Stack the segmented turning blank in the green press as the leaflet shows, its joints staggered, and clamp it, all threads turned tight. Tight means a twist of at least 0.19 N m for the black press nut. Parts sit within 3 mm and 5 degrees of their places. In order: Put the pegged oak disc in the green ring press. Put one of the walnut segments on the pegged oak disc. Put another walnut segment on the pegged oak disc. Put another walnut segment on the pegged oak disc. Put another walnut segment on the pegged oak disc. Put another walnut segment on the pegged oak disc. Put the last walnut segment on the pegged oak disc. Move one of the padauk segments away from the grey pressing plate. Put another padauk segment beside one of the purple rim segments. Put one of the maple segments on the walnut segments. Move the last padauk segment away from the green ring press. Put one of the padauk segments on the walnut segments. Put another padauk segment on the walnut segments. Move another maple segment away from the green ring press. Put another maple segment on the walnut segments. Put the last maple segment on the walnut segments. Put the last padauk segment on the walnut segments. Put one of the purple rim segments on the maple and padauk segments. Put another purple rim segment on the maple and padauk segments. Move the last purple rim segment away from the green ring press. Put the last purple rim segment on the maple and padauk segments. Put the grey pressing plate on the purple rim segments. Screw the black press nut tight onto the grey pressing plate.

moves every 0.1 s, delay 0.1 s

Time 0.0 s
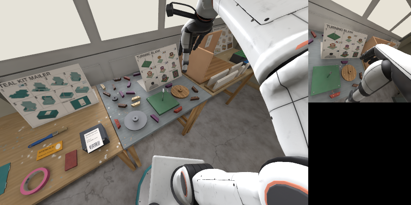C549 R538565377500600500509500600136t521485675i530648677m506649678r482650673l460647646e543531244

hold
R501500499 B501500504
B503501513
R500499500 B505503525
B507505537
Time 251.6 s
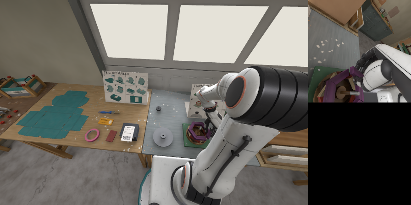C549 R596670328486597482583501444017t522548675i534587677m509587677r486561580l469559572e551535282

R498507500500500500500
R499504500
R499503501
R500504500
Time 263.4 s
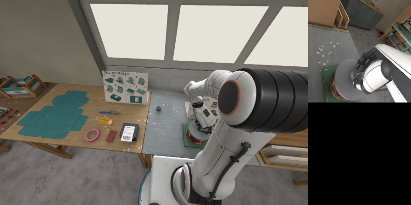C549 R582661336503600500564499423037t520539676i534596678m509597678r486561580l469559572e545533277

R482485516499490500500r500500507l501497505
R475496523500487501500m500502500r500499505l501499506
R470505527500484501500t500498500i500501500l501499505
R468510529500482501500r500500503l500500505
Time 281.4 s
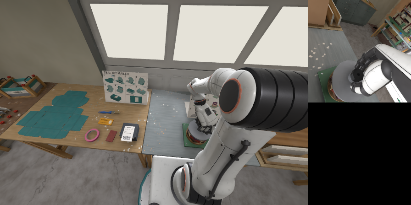C549 R583661334501600499556498417046t522526677i534594679m509593679r486557593l470555584e546533279

R500500502501504500500t501519496i498489496m500493496r500500496l500500496
R500499502501515500500t501523495i498485496m500489496r500500496l501501496
R500498502501525500500m500489496r500500496l501501496
R500498502501532500500t504521496i497484496m499487496r500500496l501501496
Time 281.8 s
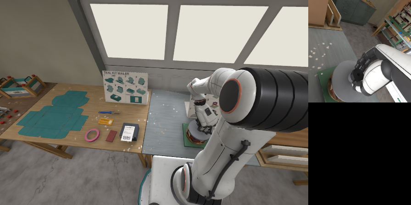C549 R583661335501600499545499411037t519534675i535593678m509593677r486557589l470556580e548534283

R499498501501532500500t507521496r500501496
R499498501500526500500t509520496r500501496l500501497
R500499502500518500500r500501496l500501497
R500499502501509501500t511521495r499501496l500501497
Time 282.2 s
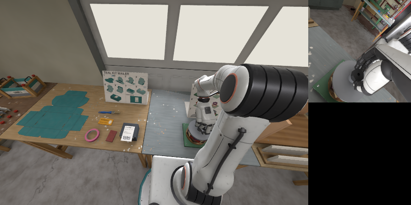C549 R583661334502600498506498400036t516535676i535592678m508592678r486558584l470557576e552537288

hold
Rr499502498l500501498
hold
R500498501501504500500t512520495i497484495r500502498l500501499
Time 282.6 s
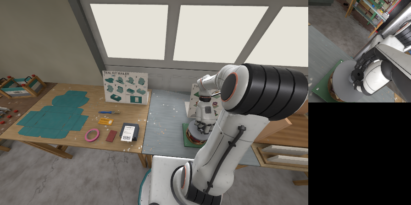C549 R583661335501600499502499400035t517535676i535592678m508592678r485560581l469559573e552537288

R501498500501508500500
R501499500501509500500
R501498500501506500500t513521495
R501498501
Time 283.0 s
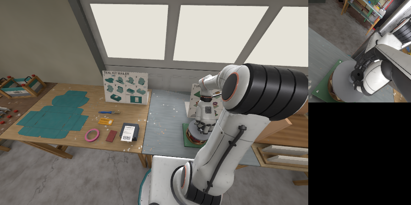C549 R583661334501600499494499400035t516534676i535591678m508591677r486561580l469559572e553537288

Rt515522495
hold
Rt509512498i498492498m500494498
Rt501501500i500499500m500499500
Rt500499500i500501500m500501500
Rt500499500i500501500m500501500
R501497500500502500500t501498500i500502500m500501500
R501494500t500497500m500502500
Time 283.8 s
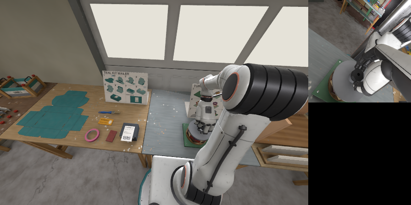C549 R583661334501600499493499400040t516533676i535594679m508594678r486561580l469559572e553537288

R501488500t502492500i499511499m500510499r500498503l500499502
R500481499t503488501i499516500m500515499r500495505l501497508
R499474497t504485501i499518500m500520500r500498509l501498505
R499467494t503486501i499515500m500516501r500499506l502497505
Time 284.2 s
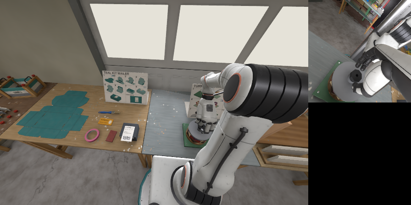C549 R583654334501600499492499400064t518522676i534608678m508607677r486557584l469557577e552535284

R499462486t502492500r500499504l501498504
R498459475t501498500r500500503
R496460465r500500503l500500503
R495464457r500500503
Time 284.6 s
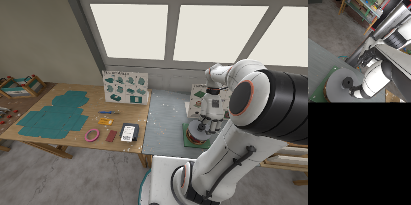C549 R583638327501600500492500400086t521512677i533619678m508620678r486557590l470555582e547531268

R496472458t500501500r500500503l500501502
R497481466r500501502
R498488477
R499495489
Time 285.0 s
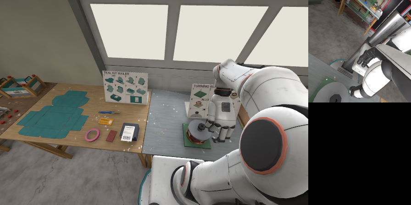C549 R581626311501600501492501400085t521513677i533619678m508620678r486557594l469555584e541530252

hold
hold
hold
R500500500500500500500
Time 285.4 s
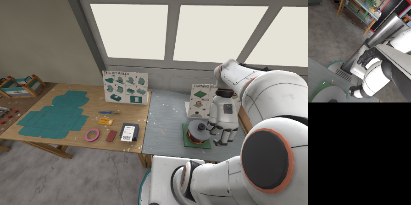C549 R581626310501600499492499400085t521513677i533619678m508620678r486557594l469556584e541530252

hold
hold
hold
hold
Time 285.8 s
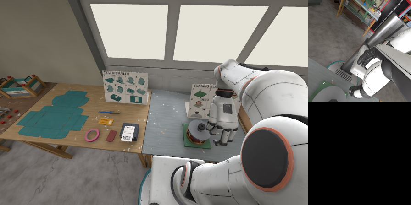C549 R581626310501600499492499400085t521513677i533619678m508620678r486557594l469556584e541530252

hold
hold
hold
hold
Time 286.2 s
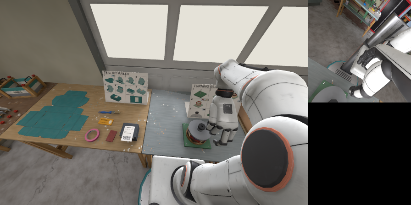C549 R581626310501600499492499400085t521513677i533619678m508620678r486557594l469556584e541530252

done
